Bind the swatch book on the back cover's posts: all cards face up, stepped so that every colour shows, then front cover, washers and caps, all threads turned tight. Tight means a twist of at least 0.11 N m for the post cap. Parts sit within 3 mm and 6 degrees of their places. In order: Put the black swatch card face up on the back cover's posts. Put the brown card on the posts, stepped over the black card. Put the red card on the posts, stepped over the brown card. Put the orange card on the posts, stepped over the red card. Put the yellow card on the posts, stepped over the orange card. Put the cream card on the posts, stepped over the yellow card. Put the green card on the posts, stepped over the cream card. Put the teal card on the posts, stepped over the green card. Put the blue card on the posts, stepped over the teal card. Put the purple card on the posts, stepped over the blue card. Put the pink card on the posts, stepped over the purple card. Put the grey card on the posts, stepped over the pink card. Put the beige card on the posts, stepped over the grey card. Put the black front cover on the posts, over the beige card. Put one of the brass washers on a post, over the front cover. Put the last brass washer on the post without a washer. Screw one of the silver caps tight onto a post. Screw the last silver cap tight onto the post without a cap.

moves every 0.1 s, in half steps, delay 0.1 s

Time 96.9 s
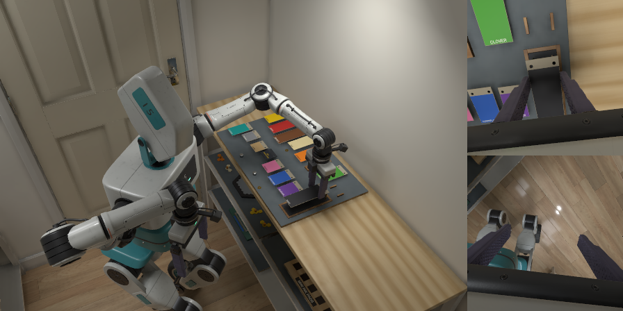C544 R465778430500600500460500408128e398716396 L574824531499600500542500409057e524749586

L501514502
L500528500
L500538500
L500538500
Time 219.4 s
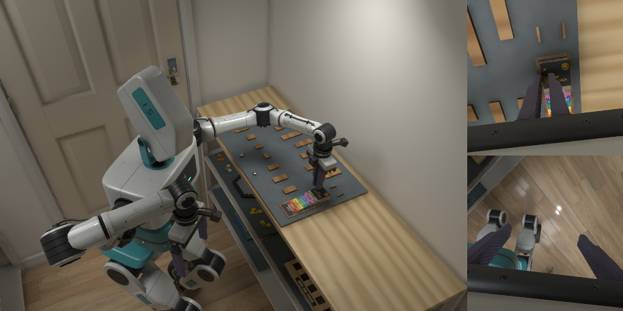C544 R465778430500600500461500408128e398716396 L576823537500600500541500409013e526774590

L503500500
L514500505
L524500509
L519504509
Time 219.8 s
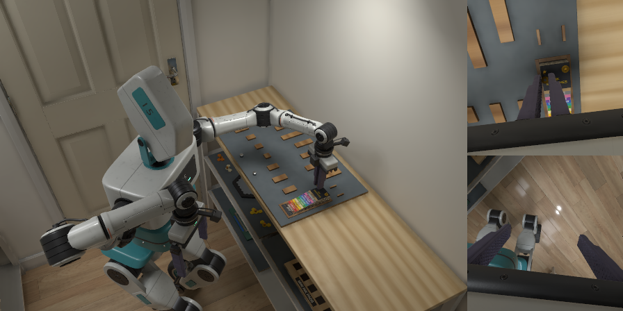C544 R465778430500600500460500408128e398716396 L577823538500600500541500409013e526774590

L508508504
L503508500
L501510502
L500514500
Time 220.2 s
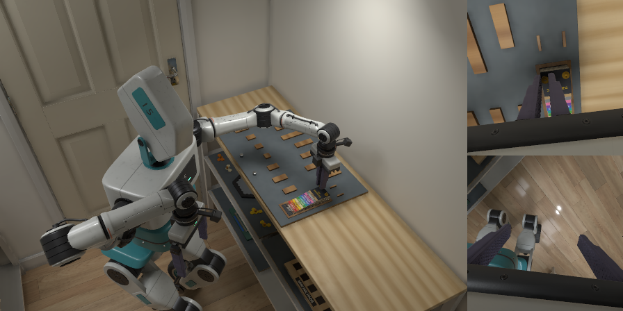C544 R465778430500600500460500408128e398716396 L579824539500600500541500409013e526774589

L500514500500500500510
L500508500500500500509
hold
hold
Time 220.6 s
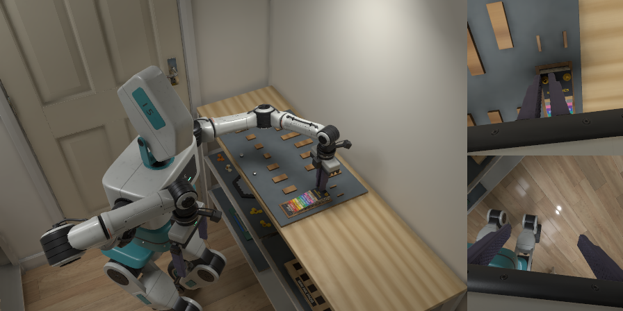C544 R465778430500600500460500408128e398716396 L579827539500600500541500409023e526775589

L500500500
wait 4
L500480500
L495464504
L473472520
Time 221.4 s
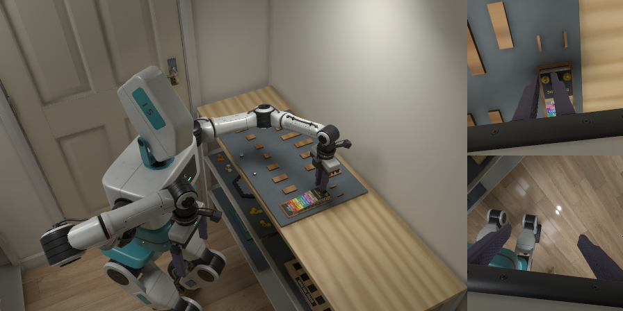C544 R465778430500600500460500408128e398716396 L579825539500600500541500409022e526775589

L445492540
L424500556e458500581
L416500562
L412500565
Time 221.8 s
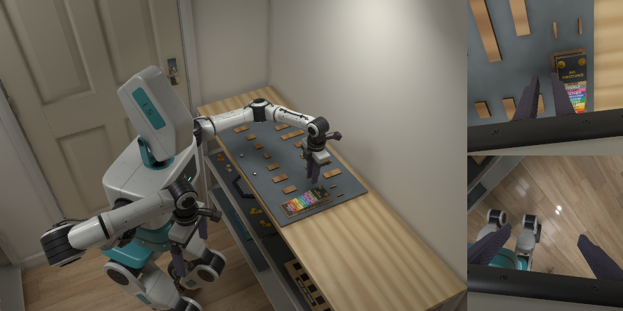C544 R465778430500600500461500408128e398716396 L567822548501600500541500409022e517774606

L412502565
L413500564
L410500564
L410500564
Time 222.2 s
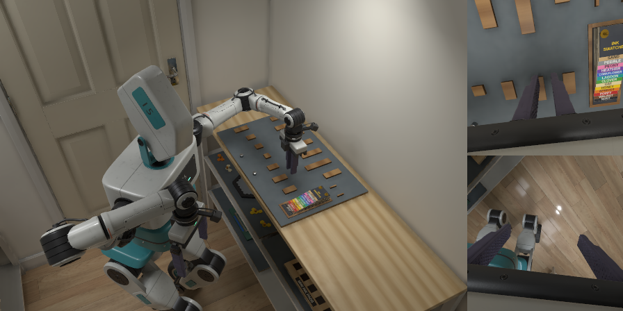C544 R465778430500600500460500408128e398716396 L550822561501600500541500409022e505773619

L412500565
L413500564
L413500564e389480545
L413500564e380486536
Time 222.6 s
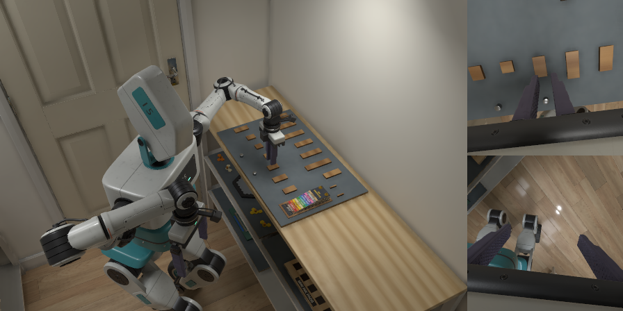C544 R465778430500600500460500408128e398716396 L531822575501600500541500409022e484768633

L412502563
L414510561
L421520558
L440530544
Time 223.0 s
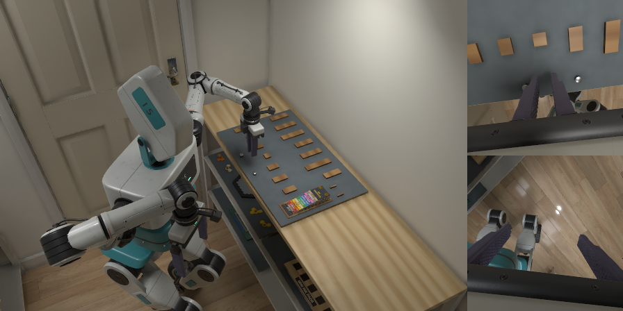C544 R465778430500600500460500408128e398716396 L511823589501600500541500409022e455765638

L461532529e437502492
L481522514
hold
hold
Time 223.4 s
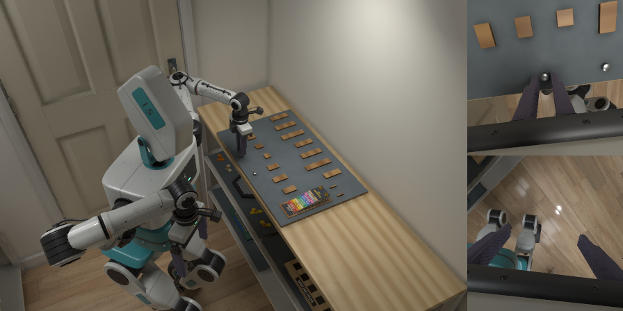C544 R465778430500600500460500408128e398716396 L502829596500600500541500409022e439764637

hold
L501512502500486500500
L501526502500474500500
L500526500500478500500
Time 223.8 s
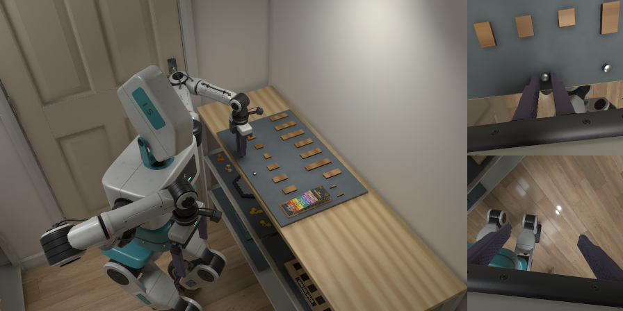C544 R465778430500600500460500408128e398716396 L502830596500600500545500411022e439764637

L500518500500488500493
L500510500
hold
hold
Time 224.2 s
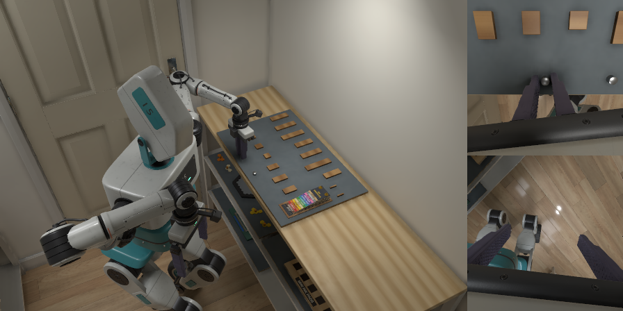C544 R465778430500600500460500408128e398716396 L502834596500600500554500416019e439763637

L500500500500500500494
hold
L500498500500500500494
L500488500
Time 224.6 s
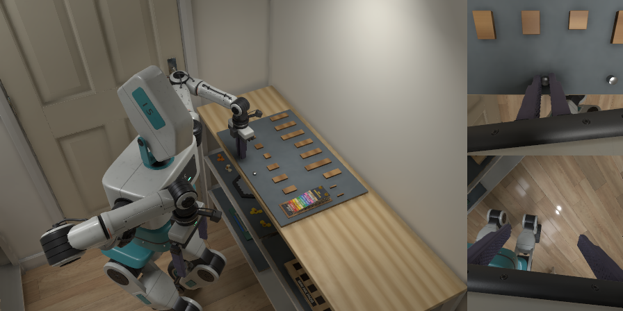C544 R465778430500600500460500408128e398716396 L502834596500600500554500416015e439763637

L500474500
L503452498
L513438490e525508507
L538456467500494500500e579510509
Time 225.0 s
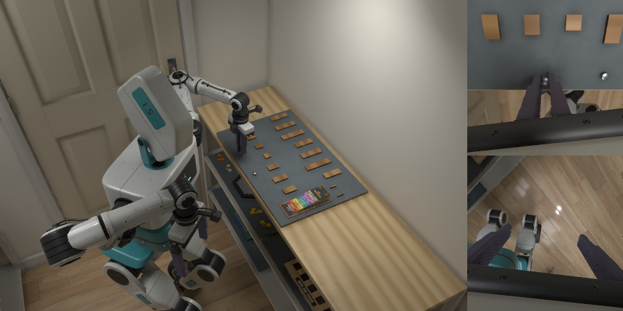C544 R465778430500600500460500408128e398716396 L503826596500600500554500416015e439763637

L566480444500484500500
L578494435500470500500
L579500432500460500500
L580500431499456498500
